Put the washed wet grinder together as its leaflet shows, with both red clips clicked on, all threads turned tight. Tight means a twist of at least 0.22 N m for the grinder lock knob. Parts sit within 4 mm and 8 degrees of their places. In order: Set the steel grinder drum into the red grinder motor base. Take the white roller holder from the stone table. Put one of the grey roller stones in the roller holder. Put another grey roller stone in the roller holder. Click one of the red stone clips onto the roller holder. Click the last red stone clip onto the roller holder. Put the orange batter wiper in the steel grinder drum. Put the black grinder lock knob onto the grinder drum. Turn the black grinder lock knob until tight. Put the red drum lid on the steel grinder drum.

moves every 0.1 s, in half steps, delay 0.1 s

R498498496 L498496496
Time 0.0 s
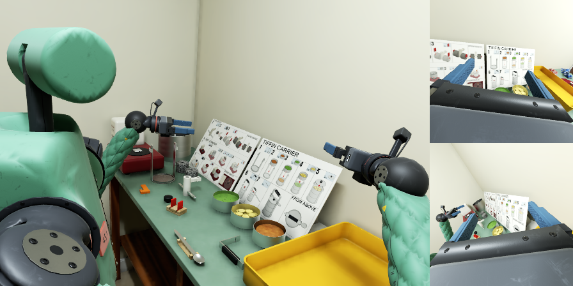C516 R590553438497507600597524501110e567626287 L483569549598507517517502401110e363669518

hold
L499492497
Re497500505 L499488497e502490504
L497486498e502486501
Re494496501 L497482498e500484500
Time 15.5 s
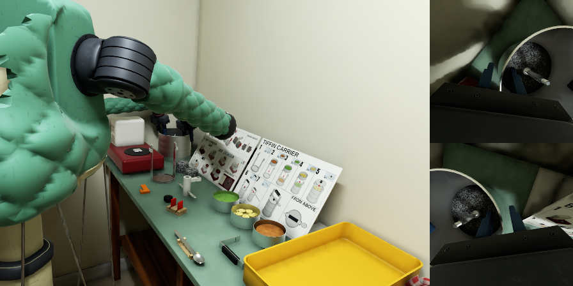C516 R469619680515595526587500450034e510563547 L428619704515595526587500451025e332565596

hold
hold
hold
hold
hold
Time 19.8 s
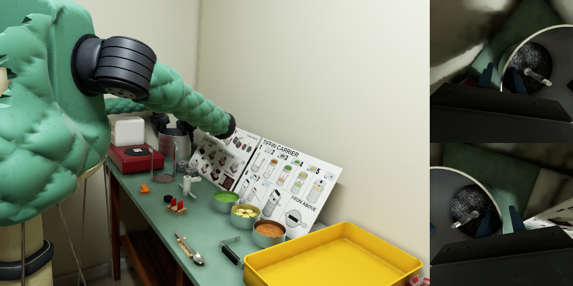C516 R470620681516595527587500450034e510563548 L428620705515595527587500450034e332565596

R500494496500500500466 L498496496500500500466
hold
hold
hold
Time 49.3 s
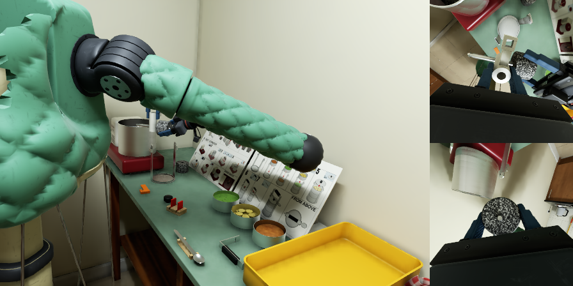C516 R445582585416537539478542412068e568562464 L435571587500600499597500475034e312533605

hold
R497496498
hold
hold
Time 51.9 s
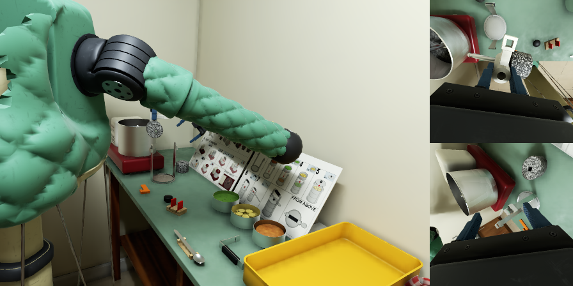C516 R469595620435572525574567499091e557564494 L436571587499600500515500401034e312528606

R507534575538434458500 L497492498498592499500
R501544562537432460500 L498492496498594499500
R493556541534430460500 L500492496500594500500
R485568512531428463500 L499492494500592500500
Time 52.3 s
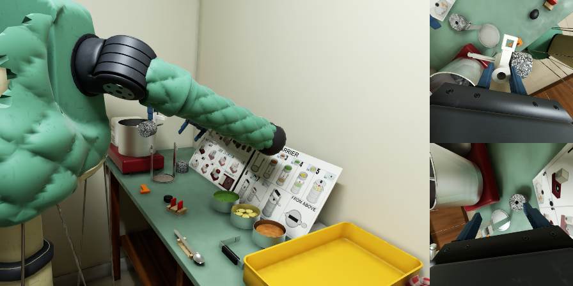C516 R470605636448584517576536554091e548564510 L435571587500600501447500415034e312526606

R479574489527426465500 L499490494497592501500
R477578481523426467500 L498492496497592501500
R482574487519428470500 L498492496500592500500
R490554494514446478500 L498494496500590500500
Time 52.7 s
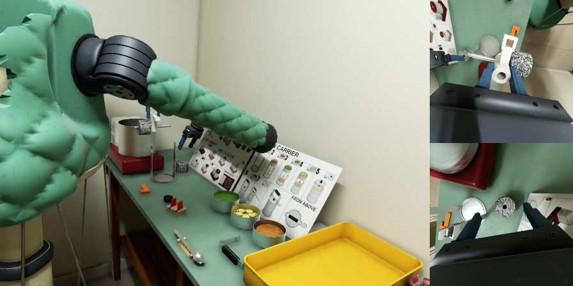C516 R467622634463592510539506592091e543565516 L436570586500600501405500470034e311524606

R495522497506476490500 L497494498499588502500
L499494497499568502500
R498494499500500500500 L498492496499532502500
R498496499
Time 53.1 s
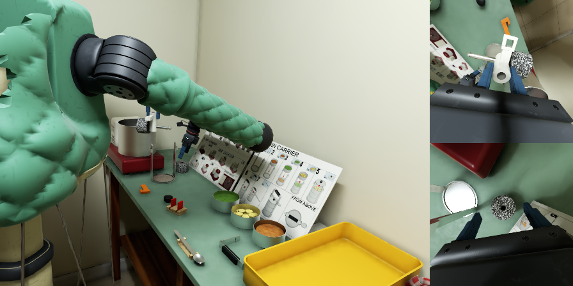C516 R466627634468595508522500598091e542565517 L436570586501600500403501525034e311523606

R497496498
L497494498502500501500
hold
hold
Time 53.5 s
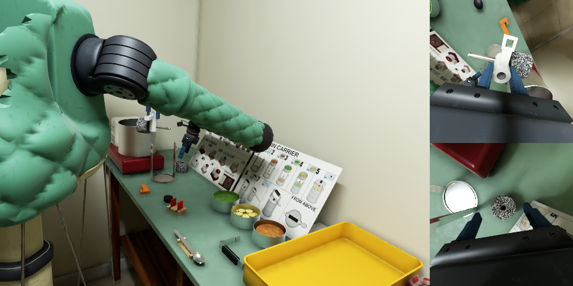C516 R466627634468595507522500598091e542565518 L436570586500600500403500526034e311523606

R496530502
R495562504
R492570502
R492560502
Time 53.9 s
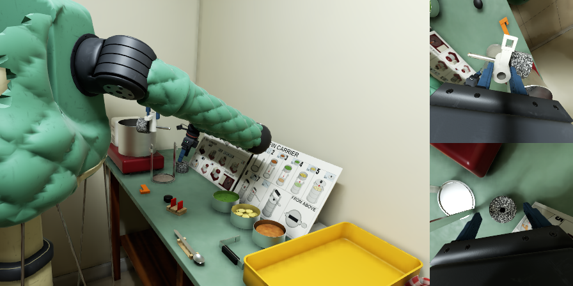C516 R466636635468594507522500598091e539569518 L436570586500600500403500526034e311523606

R491546499
R492532497
R497514498
hold
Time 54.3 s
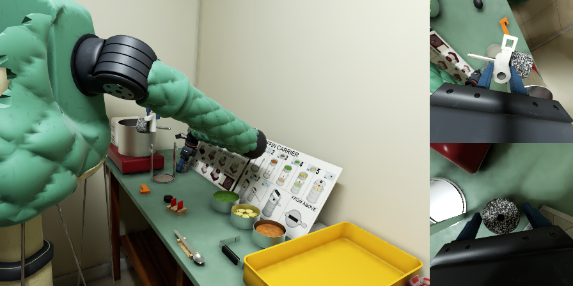C516 R464646635468594507522500598091e537573518 L436570586500600500403500526034e312523606

hold
R498498499500500500460
R498498499500500500460
R498496499500500500460
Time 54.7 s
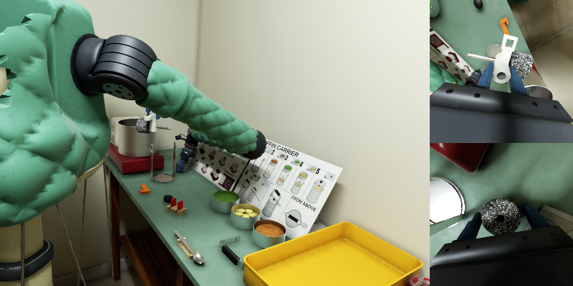C516 R464646635468594507522500598067e537573518 L436570586500600500403500526034e312523606

R497496498500500500460
R497496498500500500490
R497496498500500500490
R498496499500500500490
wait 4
R503468499498508503500
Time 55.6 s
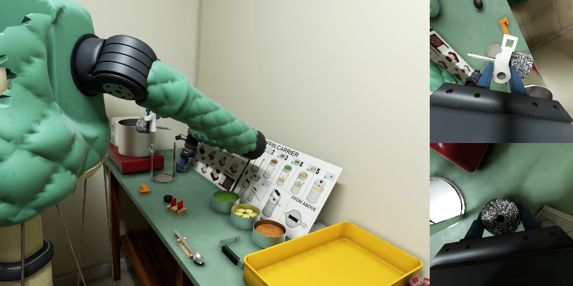C516 R464646635468594507522500597067e537573518 L436570586500600500403500526034e312523606

R511438502495522508500
R526414507489544517500
R538404507483564527500
R543398499479574534500
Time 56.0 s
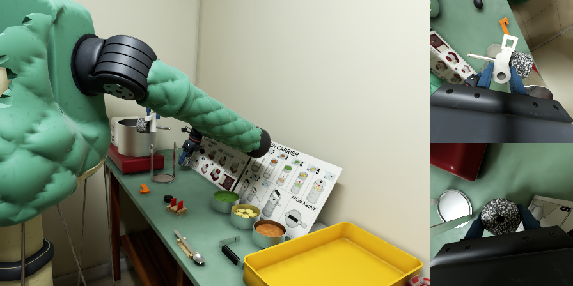C516 R470631637459591511550512586067e543569514 L436570586500600500403500526034e312523606

R542400486475576536500
R531408463471572538500
R521414445467568541500e541492438
R511424426463568540500
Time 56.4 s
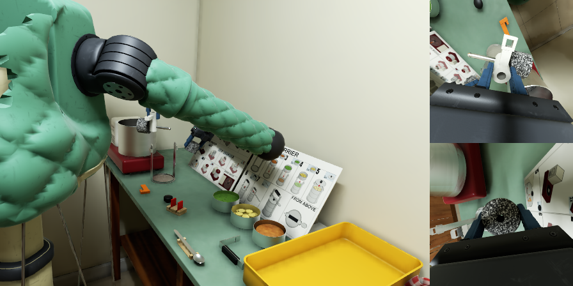C516 R477612630443580519578545542067e553567500 L436570586500600500403500526034e311523606

R506428416461566544500
R498438409458562544500
R498442406457558546500
R493446406454554547500
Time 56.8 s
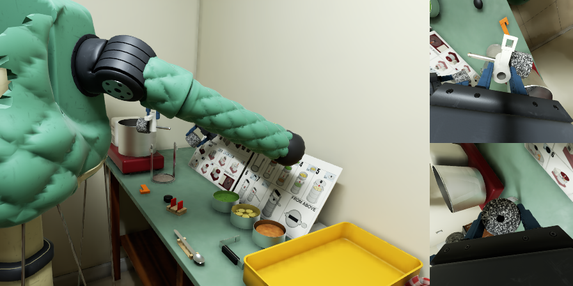C516 R478598611430566527565574487067e564564478 L436570586500600500403500526034e311523606

R490450406450550549500
R487450404447548550500
R486448406447544550500
R478448408445540553500
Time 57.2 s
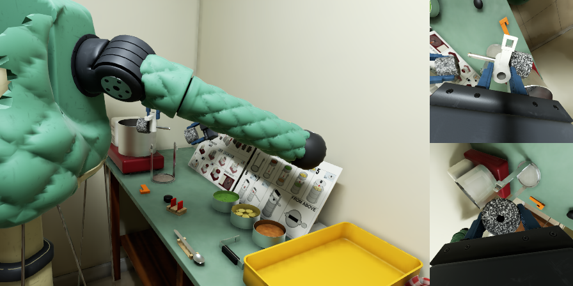C516 R476588591420550532523576440067e571556457 L436570586500600500403500526034e311523606

R467450413444538555500
R446464447446532551500
R432478483452526543500
R450490501469514527500
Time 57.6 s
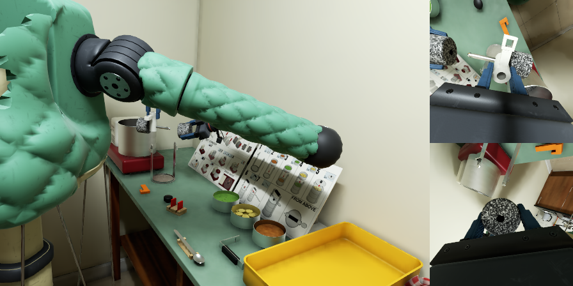C516 R466581579413533537481546414067e573553448 L436570586500600501403500526034e311523606

hold
hold
hold
hold
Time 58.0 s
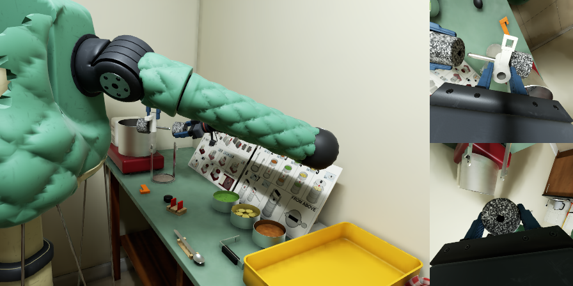C516 R465581580412531537477541412067e573554448 L436570586500600500403500526034e311523606

hold
R494496498
R494496498
R497496498502500501500
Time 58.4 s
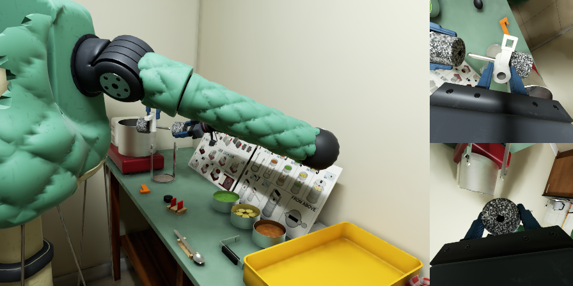C516 R464581580412531537478542412067e573554448 L436570586500600500403500526034e311523606

hold
hold
hold
R486494500
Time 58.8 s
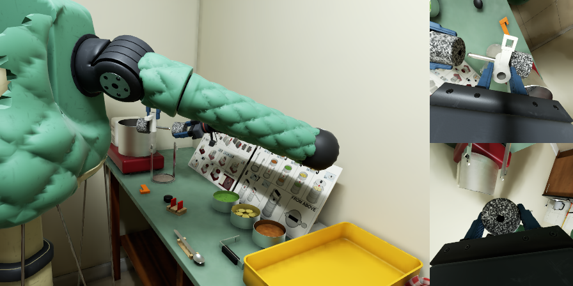C516 R464581579412530537477542412067e573554448 L436570586500600500403500526034e311523606

R476494504
R473494505
R477494502
R477494502502500501500
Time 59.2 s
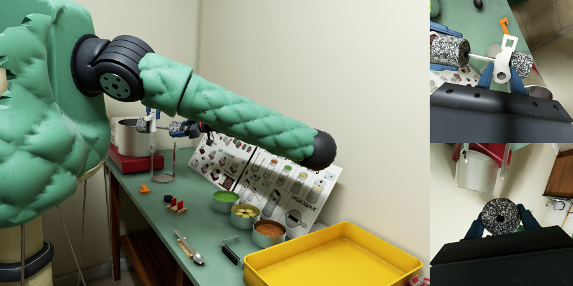C516 R460580581412531537477542412067e572556451 L436570586500600500403500526034e311523606

R480494502
R486494500
hold
hold
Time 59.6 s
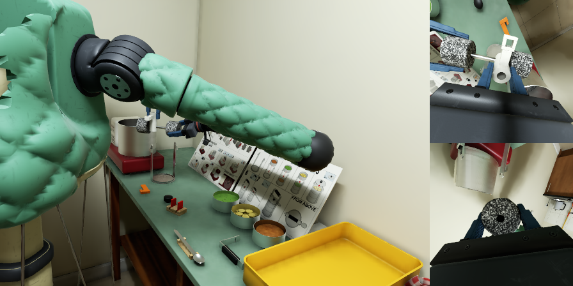C516 R457580581412530537477543412067e571557453 L436570586501600500403500526034e311523606

hold
R476496504
R454496509
R443494511
R450494511
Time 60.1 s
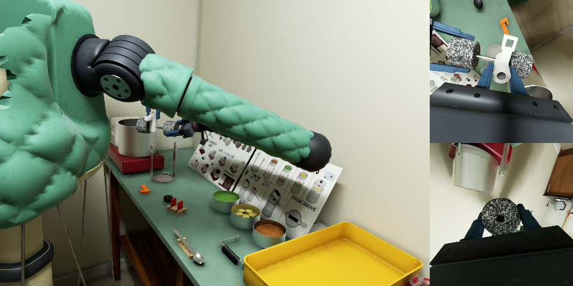C516 R451580583412530537477542412067e570559459 L436570586500600500403500526034e311523606

R460496508
R469496504
R483494501
hold
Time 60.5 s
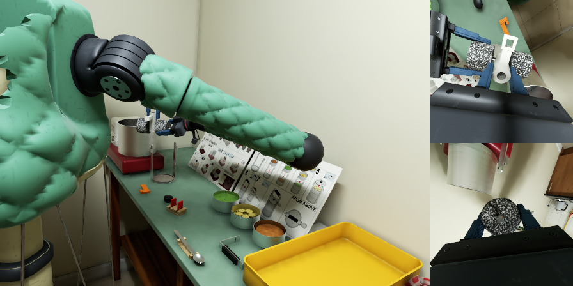C516 R444581585412530537477543412067e568561464 L436570586500600500403500526034e311523606

hold
hold
R497496498500500500521
hold
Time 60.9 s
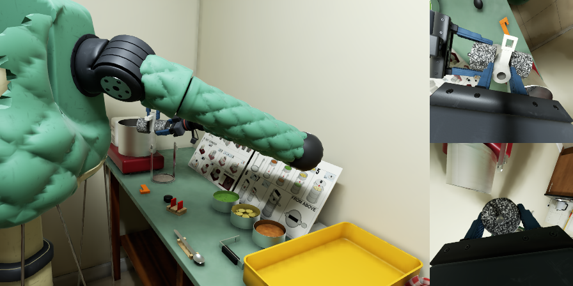C516 R444580585412530537477543412067e568561464 L436570586500600500403500526034e311523606

hold
hold
R502498497
R531498489
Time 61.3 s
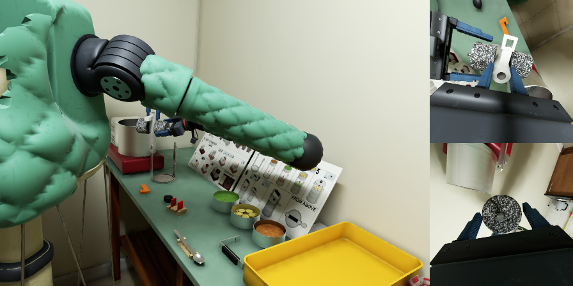C516 R444580585412530537477542412088e568561463 L436571586500600501403500526034e311523606

R562498480500500500462
R579500476504500498500
R581508480511496493500
R581532492534488476500
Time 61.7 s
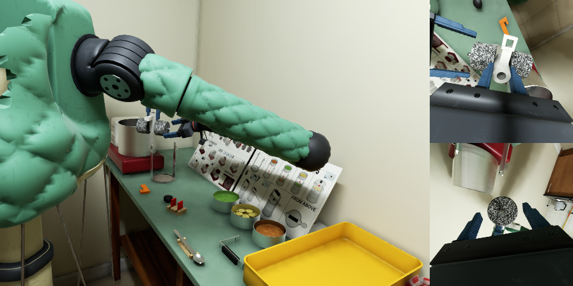C516 R458581581412530538478545413072e572556451 L436571586500600501403500526034e311523606

R578556500556480460500
R571566481566474452500
R559564452567470450500 L501492498
R541552424567468450500 L520494484500504500500
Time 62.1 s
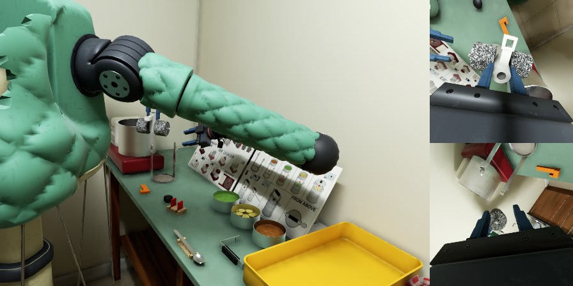C516 R475594578417540538509578438050e572555440 L436571586500600500403500526034e312523606

R525542407564466451500 L541500469500510500500
R516536399564464451500 L557516458500512500500
R510532398561462451500 L565538456500512500500e583524500
R507530396560458450500 L568556455500512500500e585534497
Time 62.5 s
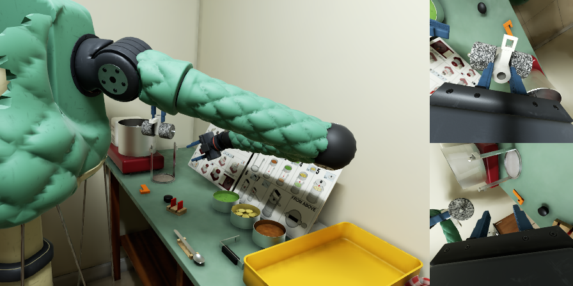C516 R481603558423550540550586488050e575540424 L446575580500600501405500532034e325526607

R503528398557456451500 L563560457500512500500e582536493
R499528396555454450500 L561564460500514500500
R498528395555452450500 L555570461500514500500
R498534397553450450500 L547574466500512500500
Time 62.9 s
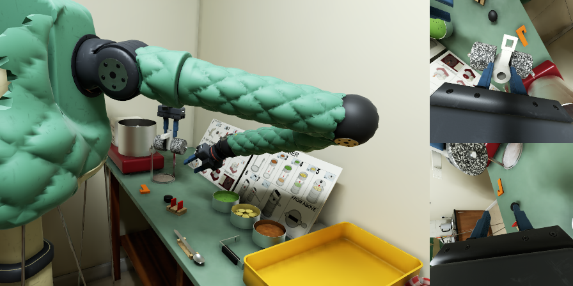C516 R482610536431561539572556541050e577519415 L461590571500600501409499541034e341534605

R496540405550448451500 L539580472500512500500
R491554435545450455500 L523588482500512500500
R485562467536458461500 L509592489499512502500
R487542487520474475500 L499586497499512502500
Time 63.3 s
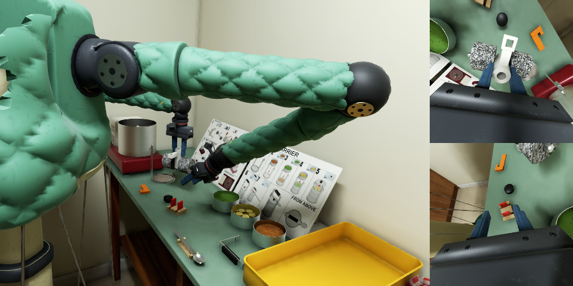C516 R481621519439569539561509579050e577514414 L468611566500600501413500550034e348545602

L496570500500510500500
R496498500501498498500 L496538500
hold
R495496497
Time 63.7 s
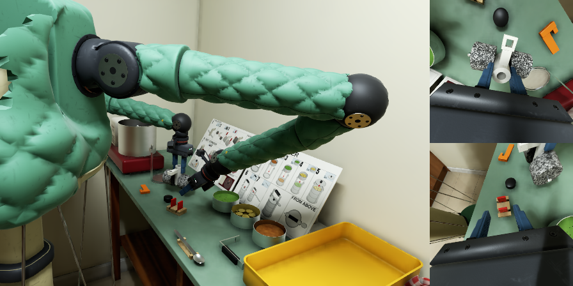C516 R481624519441571539555500584050e577516413 L469625566499600500416499554034e349550600

hold
hold
hold
hold
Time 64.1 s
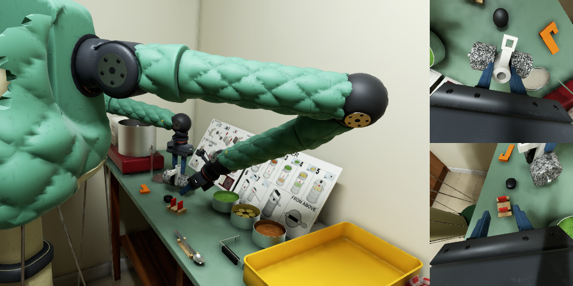C516 R481624518441571539555500584050e577516414 L469624566499600500416499554034e348550600

hold
hold
R488526504500504500500
R480556509501508498500
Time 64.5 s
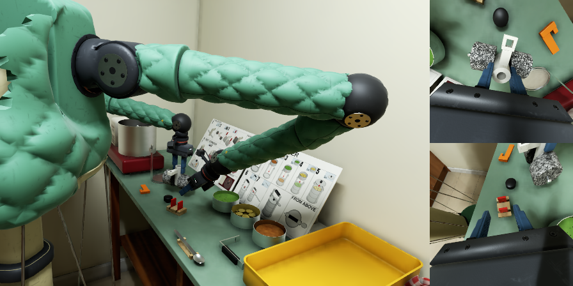C516 R481625519441571539555500583050e577518414 L469624566499600500416499554034e348550600

R477564509
R481554507
R484544507498502499500
R486530503
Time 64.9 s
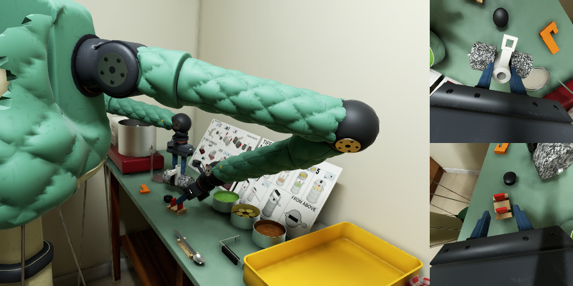C516 R477638521442571541558500582050e575535414 L469624566499600500416499554034e348550600

R492514502
hold
hold
R495496497500500500460
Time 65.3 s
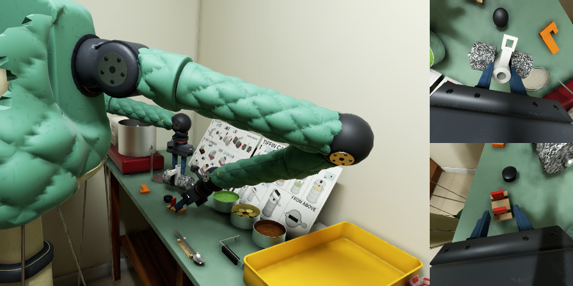C516 R476641522443571541558500581050e574538414 L468624566499600500416499554034e348550600

R495496497500500500460
R497498498500500500460
R497498498500500500460
R497496498501500498475
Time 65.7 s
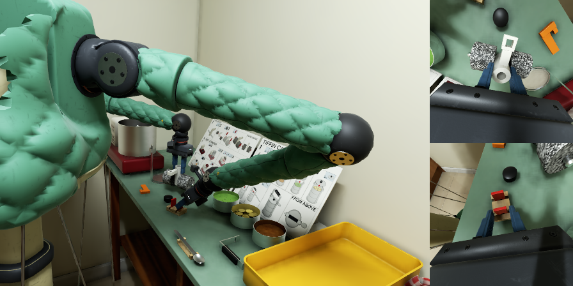C516 R476641521443571541558500581025e574537414 L469624566499600500416499554034e348550600

hold
R497498498500500500500
hold
hold
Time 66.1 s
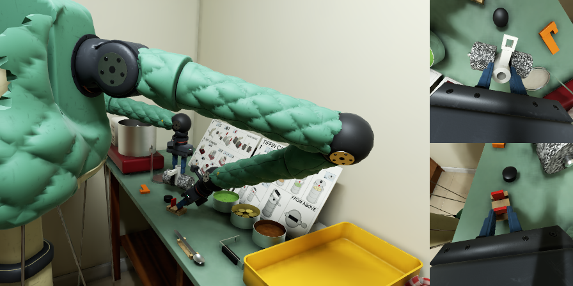C516 R476641521443571541558500581025e574537414 L469624566499600500416499554034e348550600

R494470498 L498514499
R498446503 L497534501
R511444528 L496536500
R520454558500498500500 L497522501
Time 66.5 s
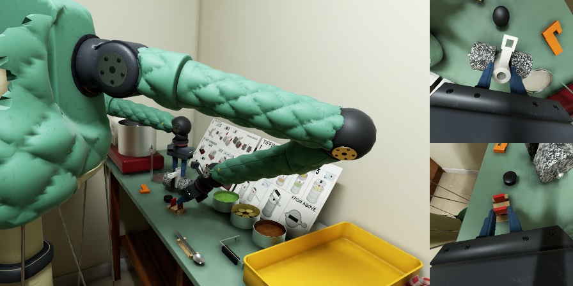C516 R477634523443571541558500581025e575532414 L469630566499600500416499554034e349553599

R529460577500496500500 L498506499
R534460588e498538529
R534464592500498500500
R529470594501498498500
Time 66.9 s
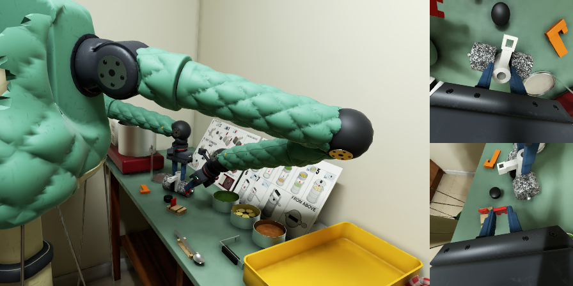C516 R484626540442571539556500583025e575538420 L469632566500600500416499554034e349554599

R506498577501498498500
R486524555501498498500 L498498496
R482538529
R489536510
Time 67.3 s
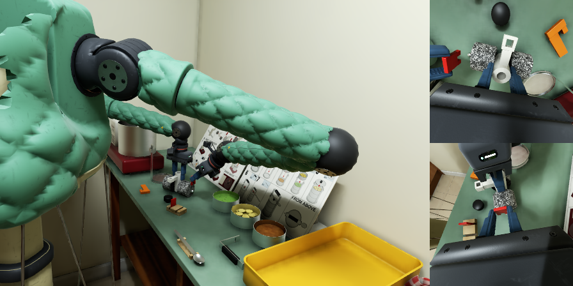C516 R485628555441571538555500584025e572553427 L469632566500600500416500554034e349554599

R496524500
hold
hold
hold
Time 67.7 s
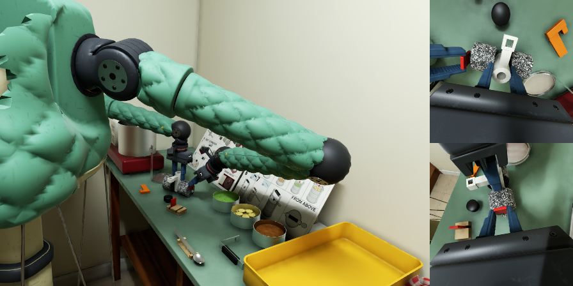C516 R485632556442571538555500584025e571555427 L469632566500600500416500554034e349554599

hold
hold
R498498499
hold
R498496499
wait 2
R497500501500498500500
R497504501
